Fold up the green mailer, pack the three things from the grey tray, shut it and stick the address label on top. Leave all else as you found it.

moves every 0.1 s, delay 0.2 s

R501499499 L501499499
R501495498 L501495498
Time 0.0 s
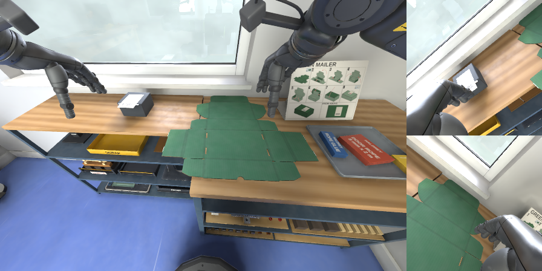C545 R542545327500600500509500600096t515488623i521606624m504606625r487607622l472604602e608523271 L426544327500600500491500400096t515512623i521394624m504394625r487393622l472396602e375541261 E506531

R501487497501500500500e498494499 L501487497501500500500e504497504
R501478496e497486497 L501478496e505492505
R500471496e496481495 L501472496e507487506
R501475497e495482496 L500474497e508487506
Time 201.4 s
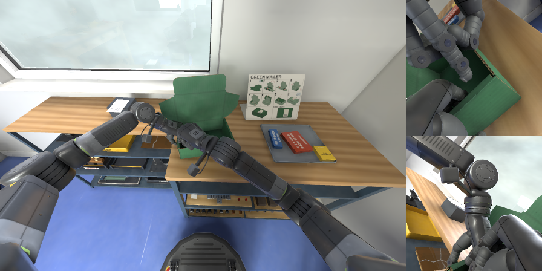C547 R480603337457581540441441555000t521544580i518546624m506544574r490540566l477539560e580613277 L474623351499599510401500488019t515470624i521436625m504436625r487436622l473433609e400580288 E500542

R534480504491497490500 L499452496501494499500t500517500i500484500m500486500r500485500l500487500e491478501
R529486507488498487500 L495451493500492498500t500518500i500482500m500484500r500487500l500483500
R526488510487498486500 L487458488500487496500t500518500i500482500m500482500r500485501l500483498
R526490511488498485500 L480472484500484494500t500516500i500485500m500483500r500483500l500486497
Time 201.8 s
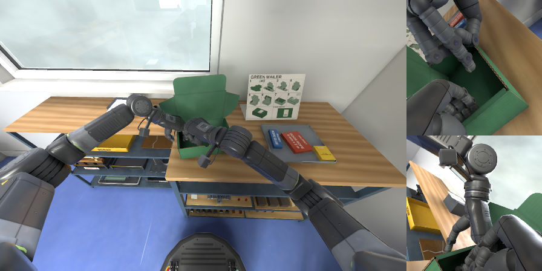C547 R490598338465588531433453558000t521544580i518546624m506544574r490540566l477539560e589601285 L474609350499599511402501482046t515484624i521422625m504423625r487423622l473421609e396573288 E500542

R531491511488498486500 L476483482501482493500l500492497
R538491512489498487500 L476489482501482493500r500492499
R546493511492497491500 L477493482501482493500
R551496510496496495500 L477494482501482492500
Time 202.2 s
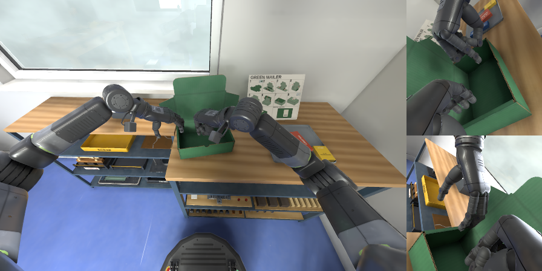C547 R503594343483598514425478562000t521544580i518546624m506544574r490540566l477539560e593588292 L466599344505599512409509460082t515502624i521405625m504405625r487405622l473404606e385570277 E500542

R554499508499495500500 L477494481501482492500
R555500507501495502500 L477493481501482493500
R555501506502496503500 L476493482501482493500
R554501506503496504500 L478494483501484493500
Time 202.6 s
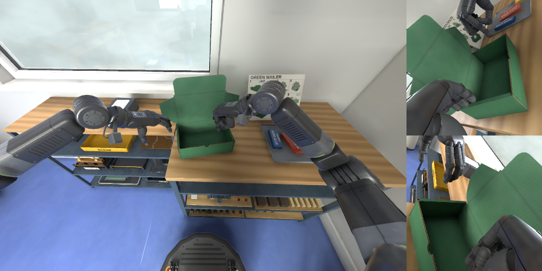C547 R524593347488599508420485558000t521544580i518546624m506544574r490540566l477539560e606585286 L456596337512598516424520438083t515503624i521405625m504404625r487403622l473403606e374567261 E500542

R555501507503495504500 L486497489501490496500
R554501507503495504500 L496498495500496499500
R555501507502495504500
R551501506502496504500
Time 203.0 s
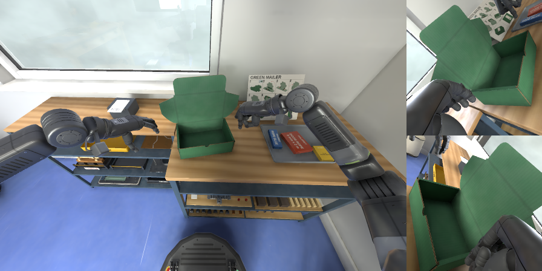C547 R546594350482598511417479552000t521544580i518546624m506544574r490540566l477539560e617584276 L449594332516596521438526426083t515503624i521405625m504404625r487403622l473403606e370564251 E500542

R533500504 L500499500
R513500501501499500500
hold
hold
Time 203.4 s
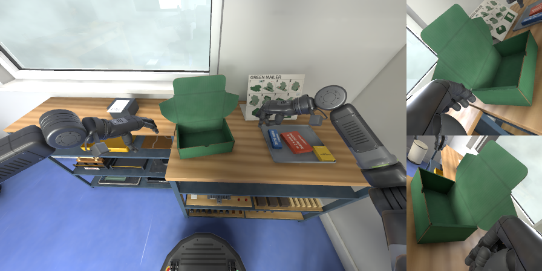C547 R562594353477596513416474548000t521544580i518546624m506544574r490540566l477539560e620584271 L449594332516597520438526425083t515503624i521405625m504404625r487403622l473403606e369564251 E500542

R499499499
hold
hold
R499499499 L500499498
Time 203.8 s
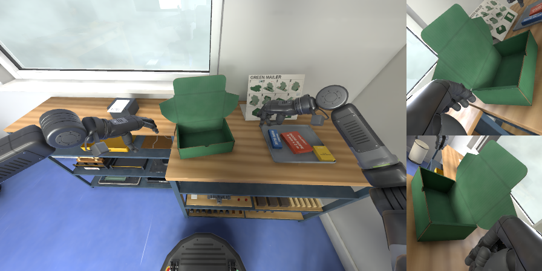C547 R563594353478597513416474547000t521544580i518546624m506544574r490540566l477539560e620584271 L449594332516597520438526425083t515503624i521405625m504404625r487403622l473403606e370564251 E500542

hold
R499499499
hold
hold
hold
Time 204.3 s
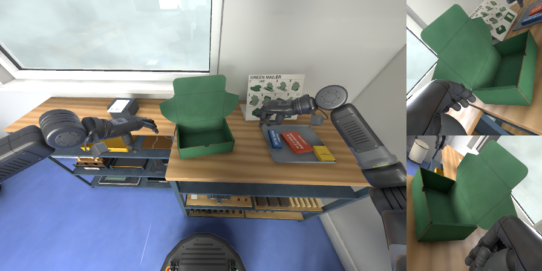C547 R562594353478597513416474547000t521544580i518546624m506544574r490540566l477539560e620584271 L449594332516597520438526426083t515503624i521405625m504404625r487403622l473403606e369564251 E500542

Rt500500502i499505501
Rt499499517i498519505m500501512r500499505l500499501
Rt497482538i499538505m499512533r499502526l501497514
Rt494454541i500549501m498541547r498528551l499510538
Rt496449526i503540497m498554538r498557550l495544546
Rt498461507i503521497m499544518r499558529l494566527
Rt500481498i504513496m500524502r499542505l496551506
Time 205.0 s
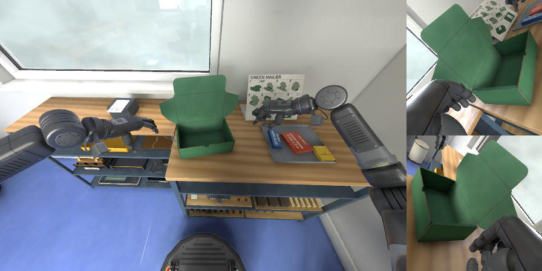C547 R562594353478597513416474547044t516517623i517587628m504566617r489550607l477539588e620584271 L449594332516597520438526425083t515503624i521405625m504404625r487403622l473403606e369564251 E500542

Rm500513499r500519498l499527493
Ri502506498r500509498l500509496
Rm500505500l500505497
hold
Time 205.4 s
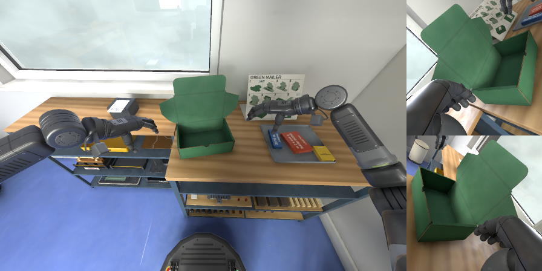C547 R562594353478597513416474547096t516489623i521604624m504603625r488605622l472601604e620584271 L449594332516597520438526425083t515503624i521405625m504404625r487403622l473403606e369564251 E500542

hold
hold
hold
hold
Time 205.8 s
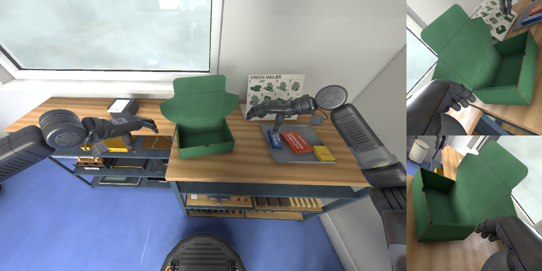C547 R562594353478597513416474547096t516488623i521606624m504606625r488607621l472604602e620584271 L449594332516597520438526425083t515503624i521405625m504404625r487403622l473403606e369564251 E500542

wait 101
Rl501497502
Rt500498500i500503499m500501500
Rt500491496i500511495m500507497r500503499l500500501
Rt499483491i500517490m500514492r500511494l499507495
Rt499481487i500517488m500520486r500515490l498514490
Rt500485489i500514488m500514489r500516488l498517487
Rt499492493i500508492m500509492l498517484
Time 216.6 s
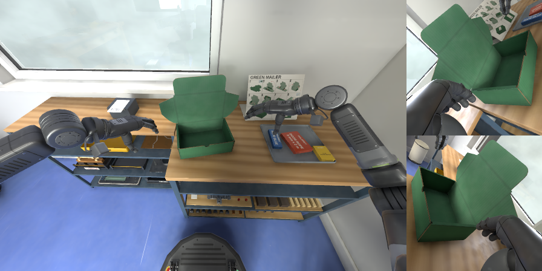C547 R562594353478597513416474547096t515476618i521619617m504616620r488613618l472605602e620584271 L449594332516597520438526425083t515503624i521405625m504404625r487403622l473403606e369564251 E500542

Rt500496495m500506495r500508493
Rr500506495
R501499499t501502501i500498502m500498502r500499501l501498502
R512502499499506499500t500505505i500495505m500495505r500496504
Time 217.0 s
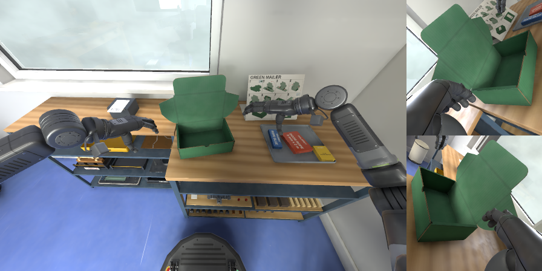C547 R562594353478597513416474547096t515464607i521629608m504629609r488628607l470622587e620584271 L449594332516597520438526425083t515503624i521405625m504404625r487403622l473403606e369564251 E500542

R526507500497513498500i500495505r500496504e514493485
R535510500495517497500t500504504i500497502m500498501r500497503
R536511500495518497500t500503502i500497501m500498500
R536510500496518497500t500499499i500498501m500498501
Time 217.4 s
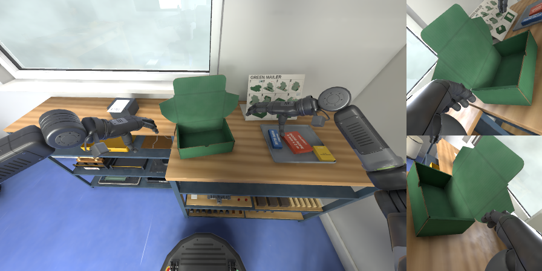C547 R569596353481597512422477558096t515468611i521625612m504625613r488625609l472618591e625581266 L449594331516597520438526425083t515503624i521405625m504404625r487403622l473403606e370564251 E500542

R536511501496519496500t500500499m500499500
R536510501496519496500t500504502i500497502m500498501
R535511501495518496500t500509505i500494503m500497501
R536510501495518497500t500509506
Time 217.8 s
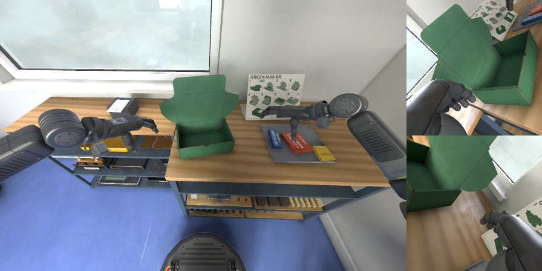C547 R584601353488599510439485578096t515469611i521623613m504624613r488624611l472618591e629579260 L449594331516597520438526426083t515503624i521405625m504404625r487403622l473403606e369563251 E500542

R536510501496518497500t500496498i500503499m500501501
R536511501496518496500t500494497m500502500
R536511501495518496500
R532509501496516497500
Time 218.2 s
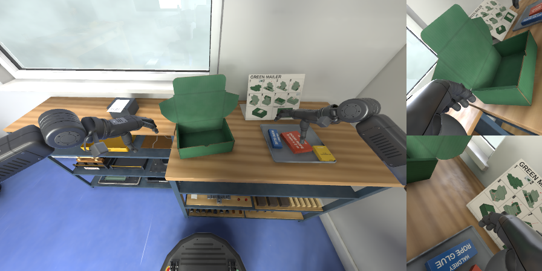C547 R599606354495600506460493592096t515474615i521620615m504622615r488624611l471618591e631577256 L449594331516597520438526426083t515503624i521405625m504404625r487403622l473403606e369564251 E500542

R527507501497514497500
R516504500498508498500
hold
hold
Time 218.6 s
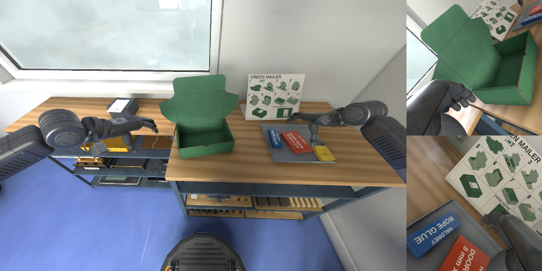C547 R612610354499600500481500598096t515471613i521623614m504623614r488624611l471618591e632576255 L449594331516597520438526426083t515503624i521405625m504404625r487403622l473403606e369564251 E500542

hold
hold
R500517500
R500535501500501500500
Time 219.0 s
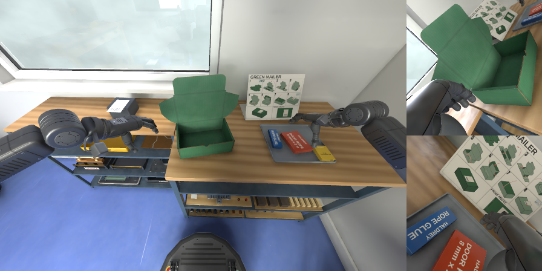C547 R613610354500600500482500598096t515471613i521623614m504623614r488624611l471618591e632576255 L449594331516597520438526426083t515503624i521405625m504404625r487403622l473403606e369564251 E500542

R500538500
R501527500
R500513500
hold
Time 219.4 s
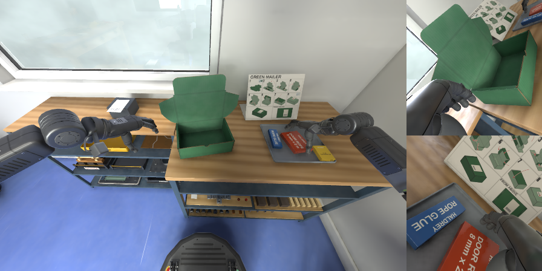C547 R613623355500600500483500598096t515471613i521623614m504623614r488624611l471618591e631580254 L449594331516597520438526425083t515503624i521405625m504404625r487403622l473403606e369563251 E500542

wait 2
R500499499
Rt500503501i500495503m500497502r500497502l500497503
Rt500507504i500490507m500492506r500491506l500492507
Rt500511507i500486509m500488508r500488508l500488509
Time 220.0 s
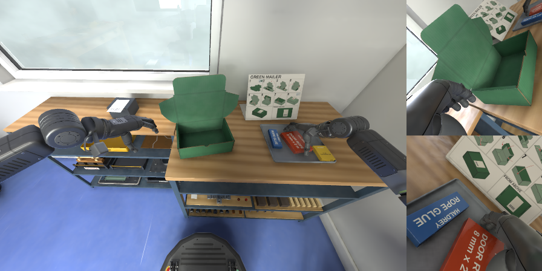C547 R613625355500600500483500598096t515471613i521622614m504623615r488623611l472618592e630580254 L449594331516597520438526426083t515503624i521405625m504404625r487403622l473403606e369564251 E500542

Rt500508505i500487508m500488508r500488508l500489508
Rt500504503i500498501m500488506r500488506
Rt500497498i500494502m500502499r500495503l500498502
Rt500503500i499493502m500503497r500499500
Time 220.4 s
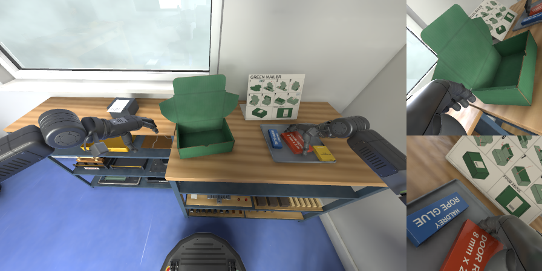C547 R613624355500600500483499598096t515477618i521613621m504610624r488610620l471605601e631580255 L449594331516597520438526426083t515503624i521405625m504404625r487403622l473403606e369564251 E500542

Rt499511503i500491503m500502497
Rt500513505m500497500r500499500
Rt500515505i500489504m500494502r500499500l501498501
Rt499512504i500487505
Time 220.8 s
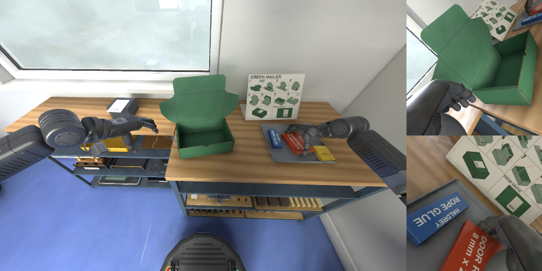C547 R613625355500600500483500598096t515480618i521611621m504612621r488611620l471605602e631580254 L449594331516597520438526426083t515503624i521405625m504404625r487403622l473403606e369564251 E500542

Rt499510503r500497501
Rt498509502i499485505r500497501
hold
R500492500
R500477500
R493463501500496500500
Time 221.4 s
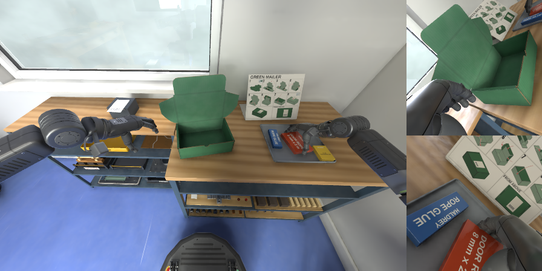C547 R613624355500600500483500598096t516481619i521612621m504611622r488611620l472603603e631580255 L449594331516597520438526426083t515503624i521405625m504404625r487403622l473403606e369564251 E500542

R482459501500490500500
R471465502500485499500
R466476503500482499500
R463485504500480500500t497508502i500485505m501495501r501497501e491500518
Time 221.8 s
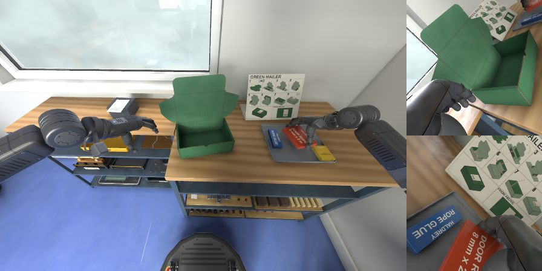C547 R608611355500600500474500597096t516481619i521612621m503611622r487611620l472603603e630577259 L449594331516597520438526426083t515503624i521405625m504404625r487403622l473403606e369563251 E500542

R464489503500480501500
R465489503500481501500
R464490503500481500500
R464490503501481500500
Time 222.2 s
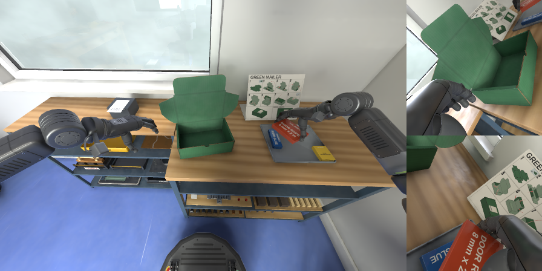C547 R594605357500600500448500586096t515481619i522612621m504611622r488611620l472603603e626578266 L449594331516597520438526425083t515503624i521405625m504404625r487403622l473403606e369564251 E500542

R462491502500480500500
R461491501500480500500
R460491500500481500500
R459491499500481501500
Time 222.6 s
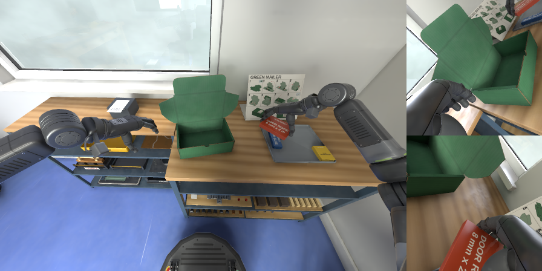C547 R578602358500600500426500568096t515481619i522612621m504611622r488611620l472603603e619579276 L449594331516597520438526425083t515503624i521405625m504404625r487403622l473403606e369564251 E500542

R457492498500481501500
R455494497500481500500
R453495496500480500500
R451495495500480500500
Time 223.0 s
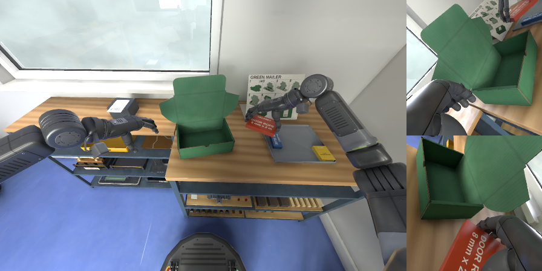C547 R561599358500600500411500545096t515481619i522612621m504611622r488611620l472603603e610579285 L449594331516597520438526426083t515503624i521405625m504404625r487403622l473403606e369564251 E500542

R449496494501481500500
R447497492501481500500
R446498491500481501500
R446498491500481501500e465495520
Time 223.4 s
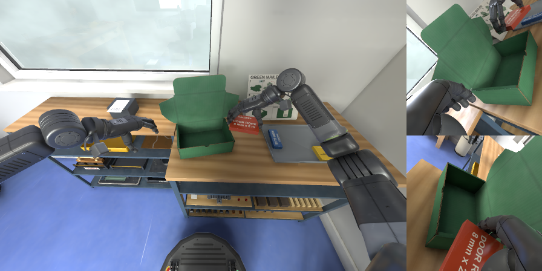C547 R541598356500600500402500518096t515481619i522612621m504611622r488611620l472603603e598579294 L449594331516597520438526425083t515503624i521405625m504404625r487403622l473403606e370564251 E500542

R447499491500482500500
R454498492500484500500
R464498493500488500500
R479499495500492501500
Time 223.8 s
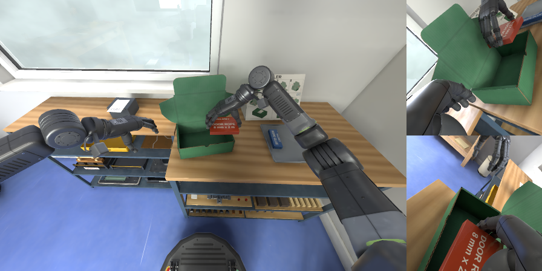C547 R518597352500600500400500492096t515481619i522612621m504611622r488611620l472603603e583577301 L449594331516597520438526425083t515503624i521405625m504404625r487403622l473403606e370563250 E500542

R492499497t499508502i499486505m500495502r500497501
hold
hold
hold
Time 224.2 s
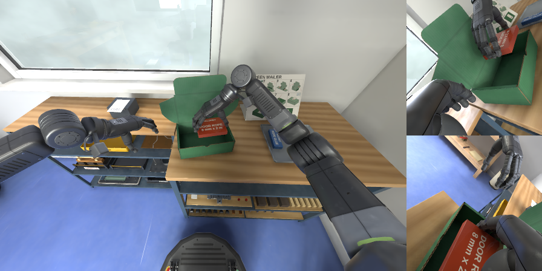C547 R511597351500600500402500482096t515481619i522612621m504611623r488611620l472603603e579576303 L449594331516597520438526425083t515503624i521405625m504404625r487403622l473403606e370563251 E500542

hold
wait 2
R502499500
hold
hold
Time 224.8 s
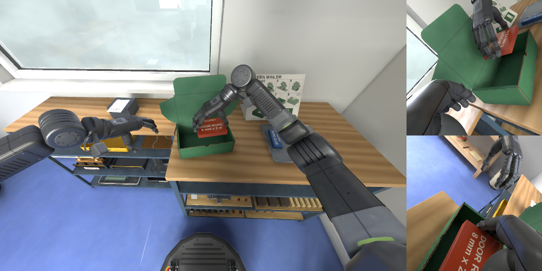C547 R511597351499600500402499482096t515481619i522612621m504611623r488611620l472603603e579577303 L449594331516597520438526425083t515503624i521405625m504404625r487403622l473403606e370563250 E500542

hold
R501519498
R501540499
R501553499500500499500
R501549499
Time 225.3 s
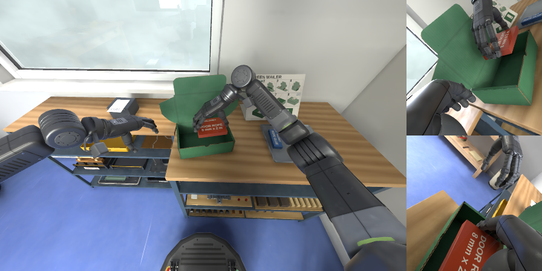C547 R511603351500600500402499482096t515481619i522612621m504611623r488611620l472603603e579581301 L449594331516597520438526426083t515503624i521405625m504404625r487403622l473403606e370564251 E500542

R501541498
R501531499t498507502i499485505
R500516499
hold
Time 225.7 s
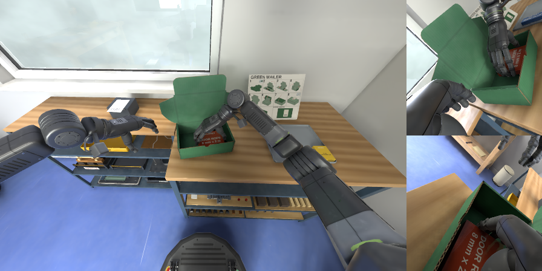C547 R511622351500600500402500482096t515481619i522612621m504611623r488611620l472603603e578588298 L449594331516597520438526425083t515503624i521405625m504404625r487403622l473403606e370563250 E500542

R501500499
hold
hold
Rt501504501i500493502m500498500r500499500
Rt499500500i500499500m500500501r499500500
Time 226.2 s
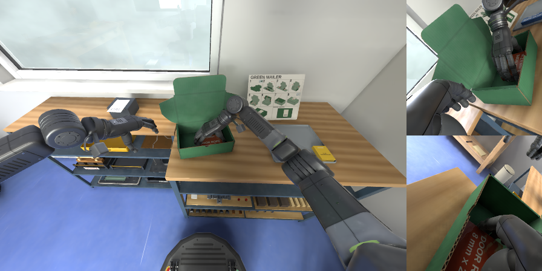C547 R511624351500600500402500482096t515480619i521612622m504610623r488610620l472603603e578589298 L449594331516597520438526426083t515503624i521405625m504404625r487403622l473403606e370564251 E500542

Rt500499499i500501499m500501499r500501499l500501499
Rt499499499i500502499m500502499r500502499l500502499
Rt500498499i500502499m500502498r500502499l500503498
R501499499t499498499i500502499m500503498r500503498l500503498
Rt504493495i500509493m500507495r500508495l501506496
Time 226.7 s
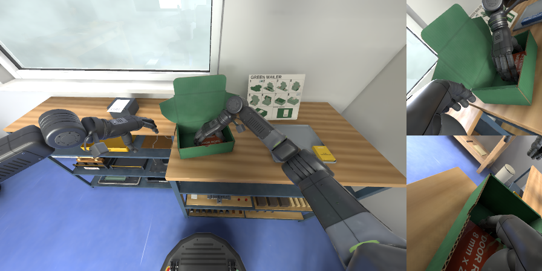C547 R511625351500600500402500482096t515478618i521614620m504612622r488612619l472605602e578589298 L449594331516597520438526425083t515503624i521405625m504404625r487403622l473403606e370563251 E500542

Rt502495496i500506495l500508494
Rt497499498i500503497l500507495
Rt497503501l499508494
R501490499
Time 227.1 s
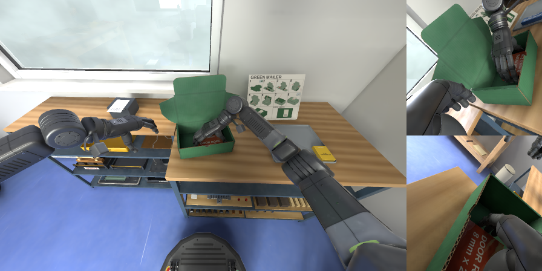C547 R511625351500600500402500482096t518471614i522621615m504619618r488619614l473609599e578589298 L449594331516597520438526426083t515503624i521405625m504404625r487403622l473403606e370563251 E500542

R501474499i500499501l499504497
R501458500l499503498e504480508
R501448499
R501456499
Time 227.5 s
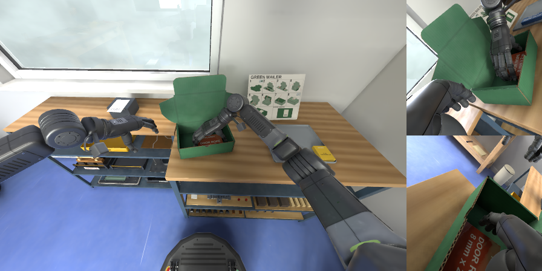C547 R511618351500600500402500482096t515475615i521620616m504619617r488620614l472615594e579585299 L449594331516597520438526425083t515503624i521405625m504404625r487403622l473403606e370563250 E500542

R500475499
R501493499
hold
hold
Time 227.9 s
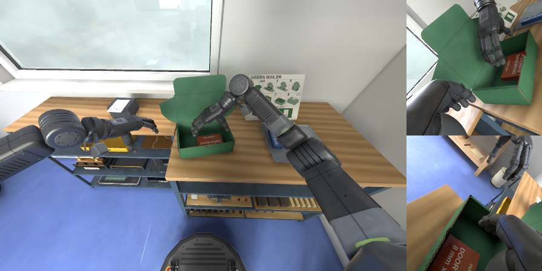C547 R511604351500600500402500482096t515475615i521619616m504620617r488620614l472615594e579580302 L449594331516597520438526426083t515503624i521405625m504404625r487403622l473403606e370564251 E500542

R520498502500508500500t500499499i500500499m500501499r500500499l500502498
R540497505500516500500
R552497507500520501500
R551497506500520501500
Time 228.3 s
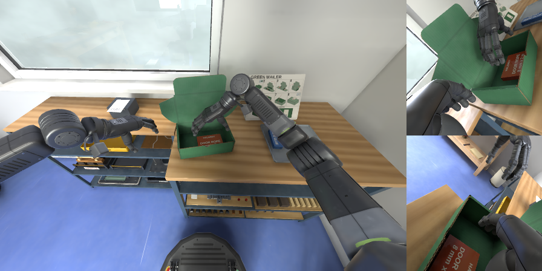C547 R516604352501600500401501489096t515474615i521619616m504620617r488620613l472615594e586581299 L449594331516597520438526425083t515503624i521405625m504404625r487403622l473403606e370563250 E500542

R549497507500520500500
R548497507500520499500
R546498506500520500500
R543498505500520500500
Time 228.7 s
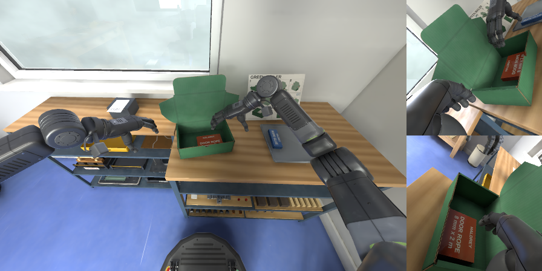C547 R536603355500600500402500518096t515474615i521619615m504620616r488620613l472616594e599582292 L449594331516597520438526426083t515503624i521405625m504404625r487403622l473403606e369563251 E500542

R540499504500519500500e525497482
R537499504501519500500
R534500503500520500500
R531501502500520500500
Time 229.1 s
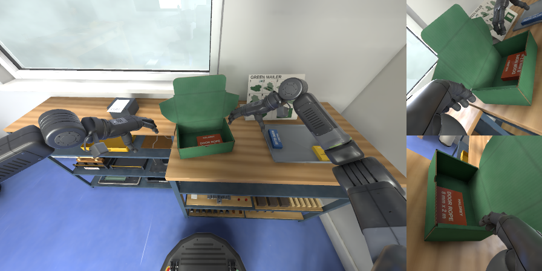C547 R553603358500600500411500545096t515474614i521619615m504620616r488620613l472616593e610581284 L449594331516597520438526426083t515503624i521405625m504404625r487403622l473403606e369563251 E500542

R528501502500520500500
R525502501500520499500
R523502501500520499500
R522502500500519500500
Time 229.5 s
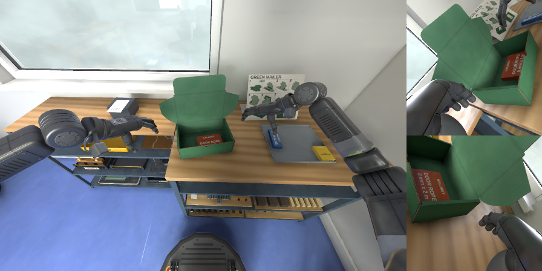C547 R566604359499600500427500569096t515474614i521619615m504620616r488620613l472616593e616581278 L449594331516597520438526425083t515503624i521405625m504404625r487403622l473403606e369564251 E500542

R521503500500519500500
R519503499500520500500
R517503499501520500500
R517503499501520500500
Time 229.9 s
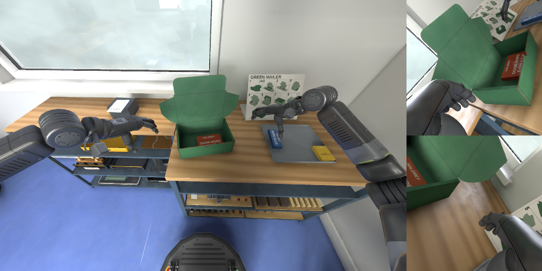C547 R575605360500600499449500586096t515474614i521619615m504620616r488620613l472616593e620581273 L449594331516597520438526425083t515503624i521405625m504404625r487403622l473403606e369564251 E500542

R517504499500520499500
R516504499500519499500
R516504499500519500500
R516504499500520500500
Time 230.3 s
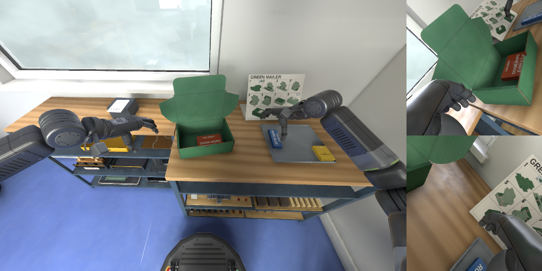C547 R582607360500600500480500598096t515474614i521619615m504620616r488620613l472616593e622582269 L449594331516597520438526426083t515503624i521405625m504404625r487403622l473403606e369564251 E500542

R516503499500520500500
R515503499500519500500
R510501499500512500500
hold
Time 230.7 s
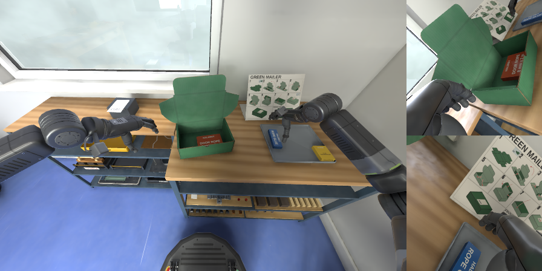C547 R588609360500600500504500600096t515474614i521619615m504620616r488620613l472616593e623582268 L449594331516597520438526426083t515503624i521405625m504404625r487403622l473403606e369564251 E500542

R500499499
hold
hold
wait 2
R499499499
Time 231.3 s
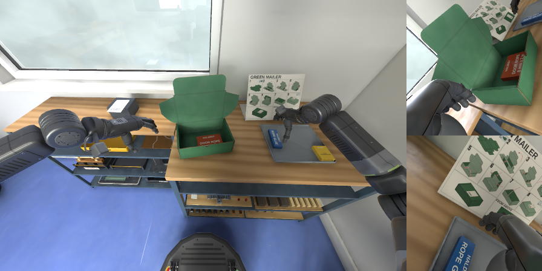C547 R590610360500600500511500599096t515474614i521619615m504620616r488620613l472616593e623583268 L449594331516597520438526425083t515503624i521405625m504404625r487403622l473403606e369564251 E500542

hold
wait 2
R500518500i500501500r500501500
R501535501500499500500
R501539501e498510494
